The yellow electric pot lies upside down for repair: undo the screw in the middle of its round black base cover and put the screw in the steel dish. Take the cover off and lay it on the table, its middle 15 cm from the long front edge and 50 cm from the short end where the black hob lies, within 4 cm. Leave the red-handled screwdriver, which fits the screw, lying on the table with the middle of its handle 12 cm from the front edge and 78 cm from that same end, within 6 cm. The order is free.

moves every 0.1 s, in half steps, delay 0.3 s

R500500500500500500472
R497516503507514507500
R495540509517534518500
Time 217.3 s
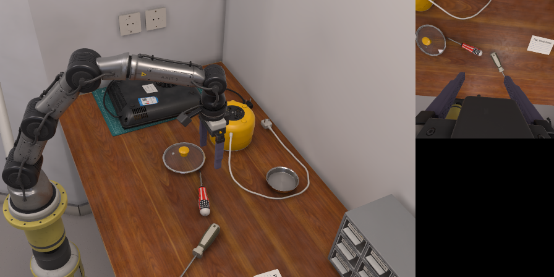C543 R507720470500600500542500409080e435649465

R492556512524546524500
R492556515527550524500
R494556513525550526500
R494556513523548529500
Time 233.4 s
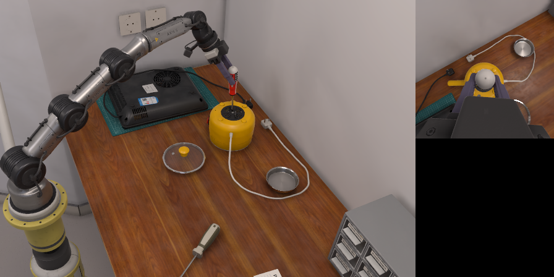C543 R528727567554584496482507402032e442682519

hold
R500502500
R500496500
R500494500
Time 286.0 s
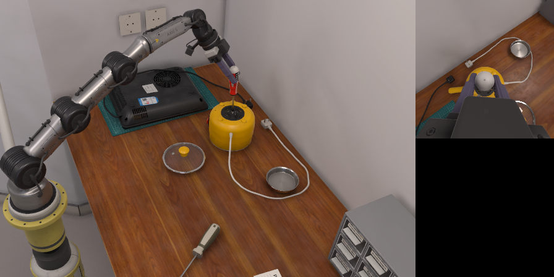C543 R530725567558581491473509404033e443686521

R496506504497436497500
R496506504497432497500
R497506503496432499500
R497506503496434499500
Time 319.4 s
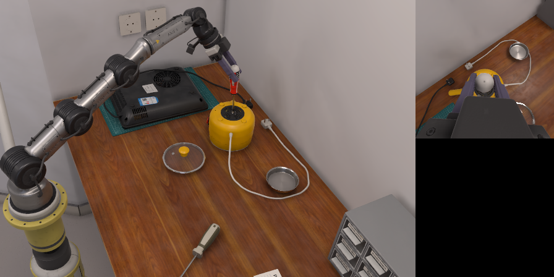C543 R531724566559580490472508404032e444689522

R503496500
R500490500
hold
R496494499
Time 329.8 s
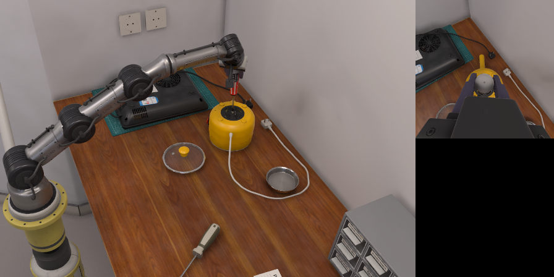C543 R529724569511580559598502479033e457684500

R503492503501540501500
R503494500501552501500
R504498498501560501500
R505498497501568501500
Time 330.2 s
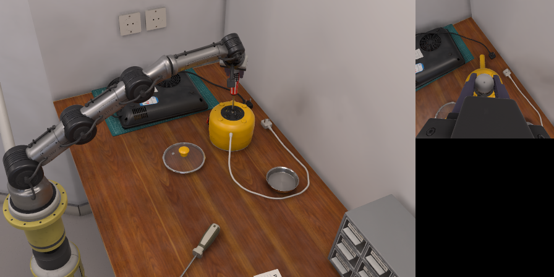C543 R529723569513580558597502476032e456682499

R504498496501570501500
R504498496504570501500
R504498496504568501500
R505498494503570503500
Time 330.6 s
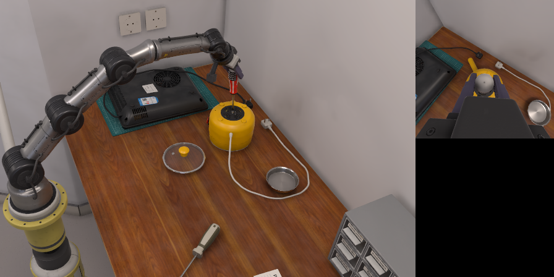C543 R529723569533580550581503441032e445668500

R504498493503572503500
R501500493504570501500
R501500493504562501500
R503500494501552501500
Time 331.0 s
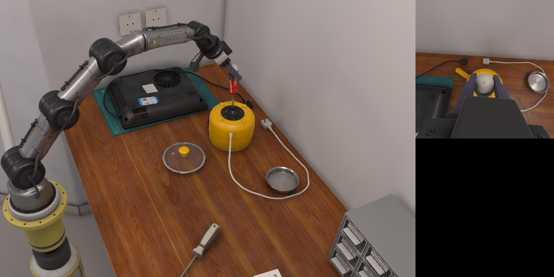C543 R530723568555580525535506407032e439667506

R501500496501548501500
R498502496501536501500
R499506499501518501500
R500506500
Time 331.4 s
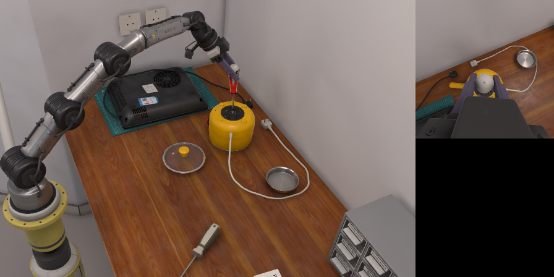C543 R531723567560580500489508401032e440677516

R501508501
R501506501
R500506500
hold
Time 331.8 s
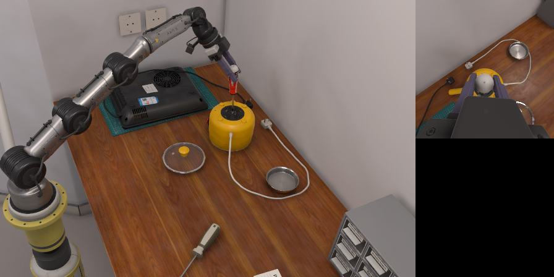C543 R531724566558581490472509404032e443687522

hold
R503508503499480499500
R502510504497458497500
R500512503497448497500
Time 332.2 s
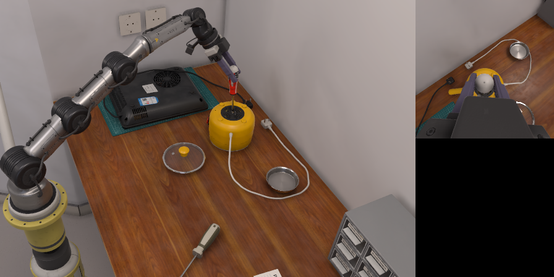C543 R530724566559581491473509404032e443686521

R497512506497440497500
R497512506496434499500
R496512504494432500500
R496514504494434500500
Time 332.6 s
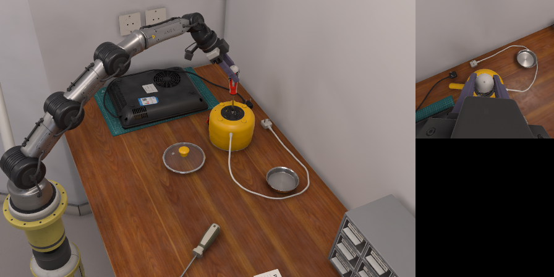C543 R531724567561579505498508400033e439673514

R496514502494436500500
R496514502493438502500
R495514503493434499500
R493514502491430498500
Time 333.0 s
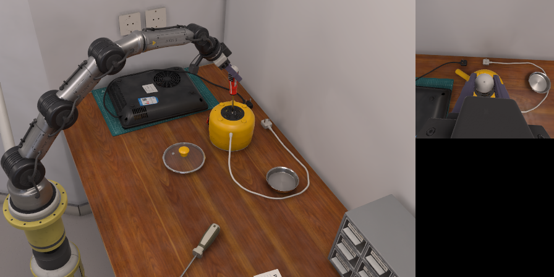C543 R530724568553578533546506411033e439666504

R494514500491430498500
R494512500493432499500
R496512502494440497500
R497510500496464496500
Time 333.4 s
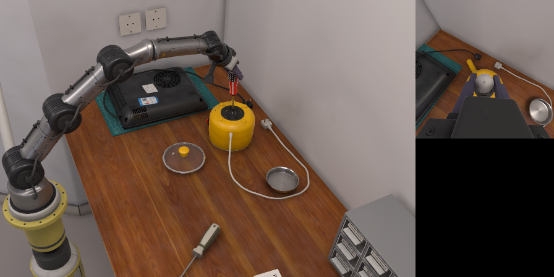C543 R529724569533579552582503443033e446669499

R499506499
R500500500
R500494500499504501500
R503492500500526500500
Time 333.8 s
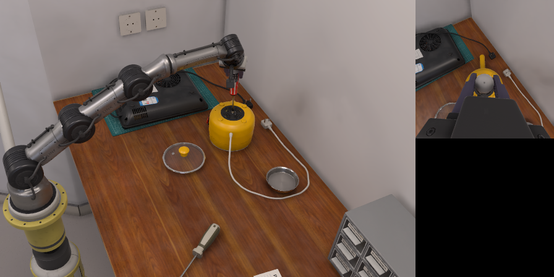C543 R528724569511580559598501480033e457683499

R504492501503546500500
R503494500503556500500
R503500497503562503500
R504498496503566503500
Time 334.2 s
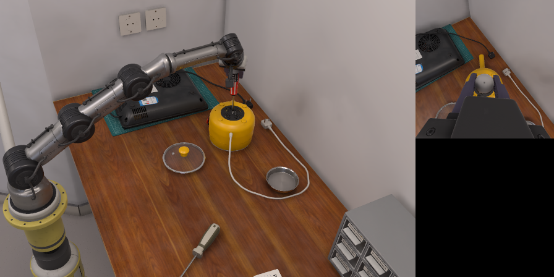C543 R529723569515580558596501473032e455679499

R505498497503568503500
R503496497503568503500
R503498497503566503500
R503500494504568501500
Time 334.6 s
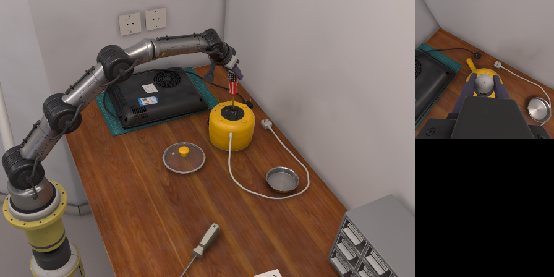C543 R529723568539579547574503433033e444667500

R504502493504572501500
R503498494504570501500
R501500493503562503500
R503498494503554503500
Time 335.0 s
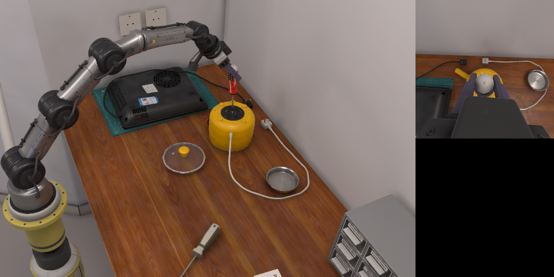C543 R530723568556579524533506406032e439667507

R501500496501548501500
R500504497500530500500
R497508500
R500506500
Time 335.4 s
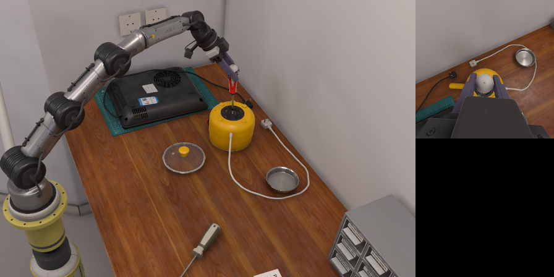C543 R530723567560580498486508401032e441678517

R500508500
hold
R500508500
R501508499500500500500
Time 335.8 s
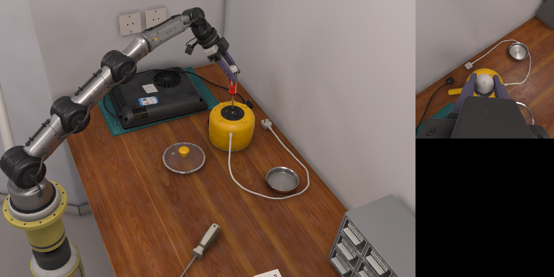C543 R530724566559580490473508404032e442685521

hold
hold
hold
R504512504499476501500
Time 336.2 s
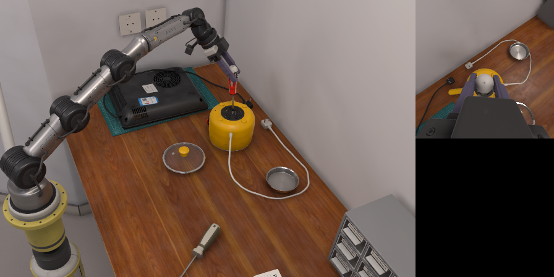C543 R530724566559580491473509404032e442684521

R504514504497450500500
R502514504497438500500
R499516504496432499500
R497516506496430499500
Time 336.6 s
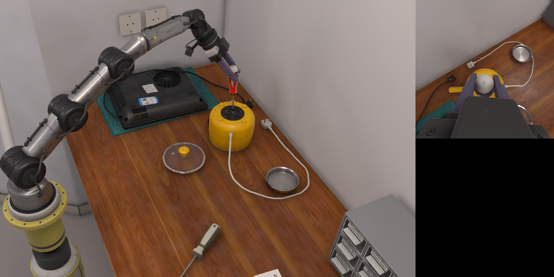C543 R531724567560580498485509402032e441681519

R496516504496432499500
R496516504494434500500
R496516504494434500500
R495516503496432499500
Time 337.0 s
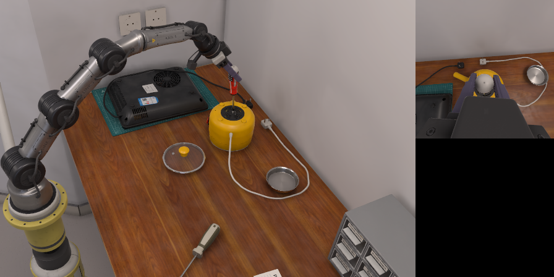C543 R531724568556579526534507406032e439668507

R495516503496430499500
R493516505496428499500
R493516505496432499500
R495516503496438499500
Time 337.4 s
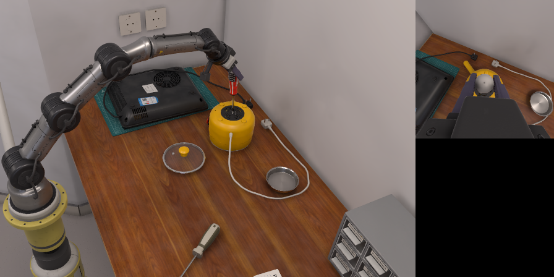C543 R530724569538579548575504434032e443667501

R496514502497452497500
R497514500499476499500
R499506499
R500494500
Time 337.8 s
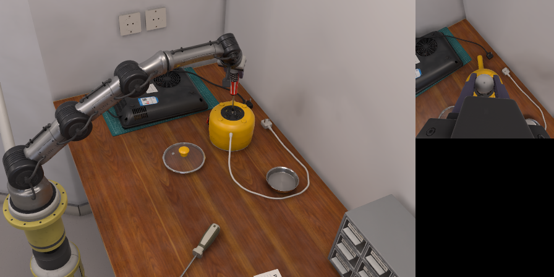C543 R529724570514580559597501475032e454679499

R499488499
R500488500
hold
hold
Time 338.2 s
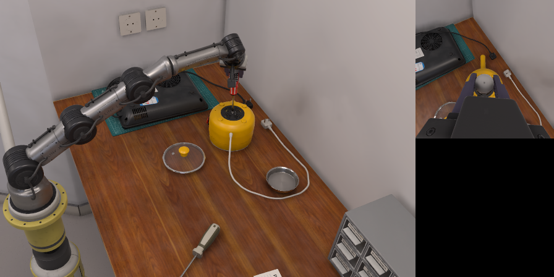C543 R528723569510580559598501481032e458685500

hold
hold
hold
hold
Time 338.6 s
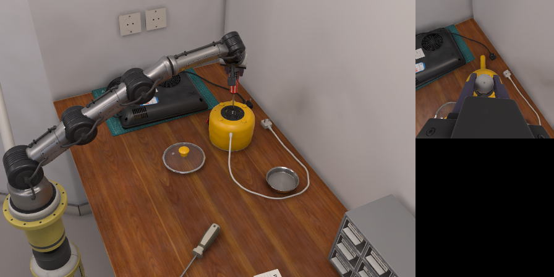C543 R528722569510580559598501481032e458685500

hold
hold
hold
hold
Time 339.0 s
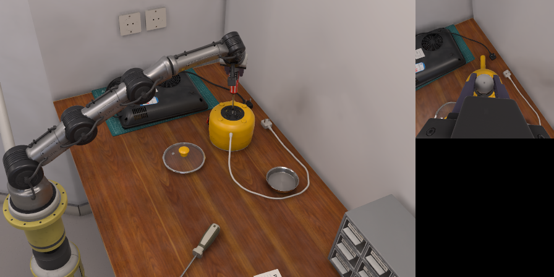C543 R528722569510580559598501481032e458685500

hold
hold
hold
R487486491
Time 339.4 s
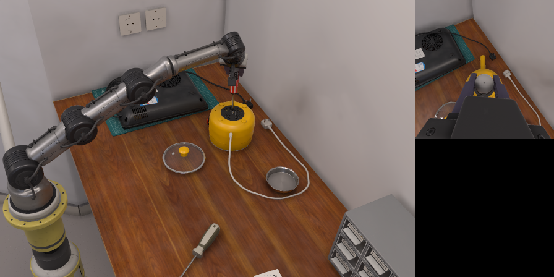C543 R528722569510580559598501481032e458685500

R472476480499500501500
R454472464488504505500
R438486450477510511500
R430490434470514513500
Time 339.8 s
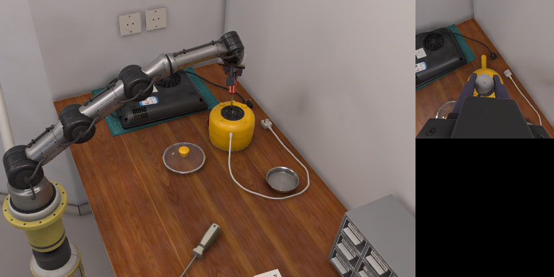C543 R526720568510580559598501481032e457682499

R432498420467514516500
R445506408464512516500
R460514397463512518500
R469518391463510515500
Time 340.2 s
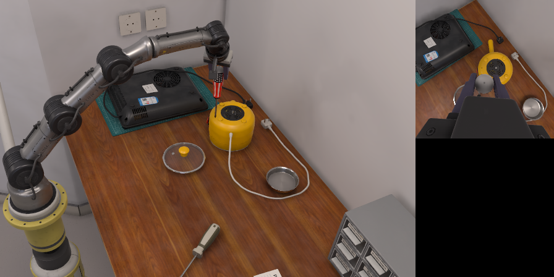C543 R515717558508588546597504474032e445665495

R473518390464510513500
R476520389464508513500
R474522391463506515500
R469532397464506513500
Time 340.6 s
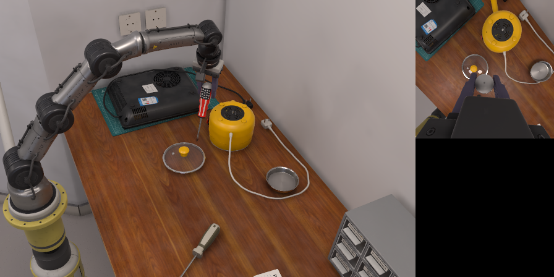C543 R504720534500598518593507463032e440658490

R462544404464506513500
R460552410465502512500
R457558413465500512500
R457558416467498510500e500494497
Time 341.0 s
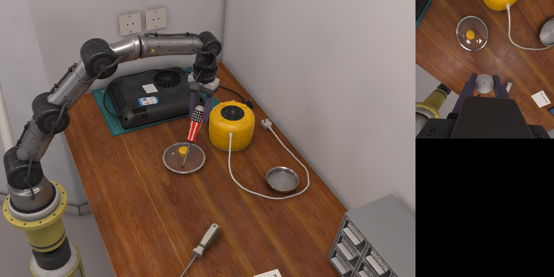C543 R498726511490599492590505457032e438656487

R457556416468496509500
R457556416468496512500
R457554416468496512500
R459554417469494510500
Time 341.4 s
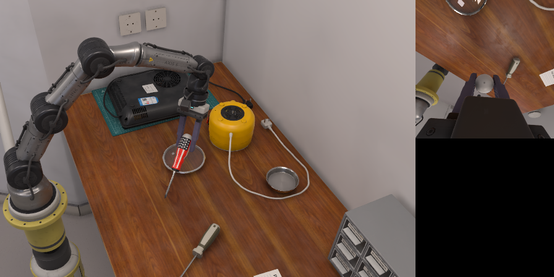C543 R488739492483593467590502457032e437654485

R459554417472492510500
R459554417474490511500
R460554419475488510500
R460554421475488510500
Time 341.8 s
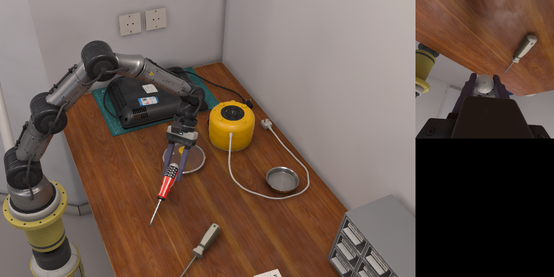C543 R479751473477581446592499460032e439656485

R462554426476488508500
R468560439481490507500
R478568456486494506500
R489576477
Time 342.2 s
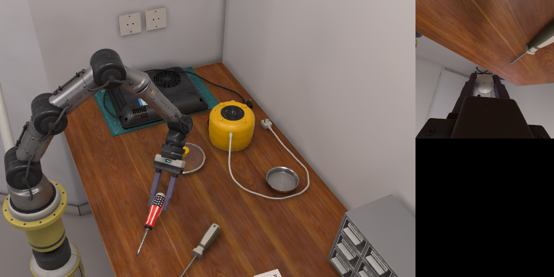C543 R470763456477567430595500468032e443661484

R495578493
R500566500
R500552500
R501538501
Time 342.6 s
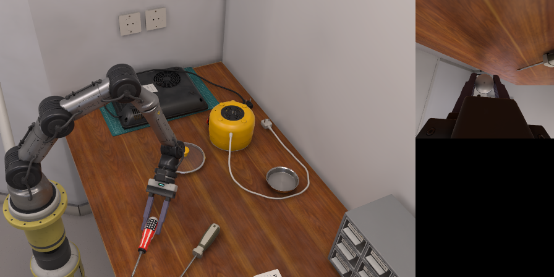C543 R466777447477560424596501472032e451673485

R499528501
R500516500
R500504500
hold
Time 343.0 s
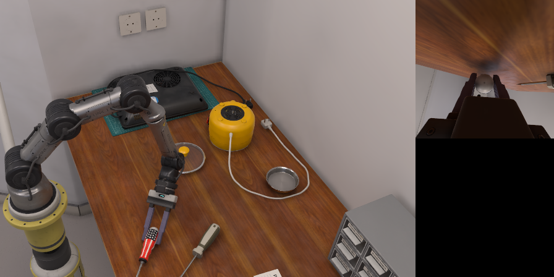C543 R466789447477560424596501472032e457682487

hold
R500500500500500500516
hold
hold
